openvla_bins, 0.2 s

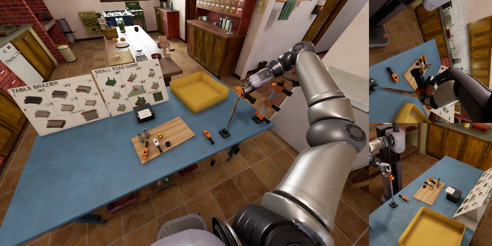R 271 -133 544, -17 33 93, -91 31 -27, 11, tips 14 23 104, 13 55 105, 6 37 52, -8 36 47. Base. Head -15 49. Camera 658, 0 -66 -75

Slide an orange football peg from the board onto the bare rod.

128 139 140 128 128 128 0 128 128 128 128 128 128 128 128 128 128 128 128 128 128 128 128 128
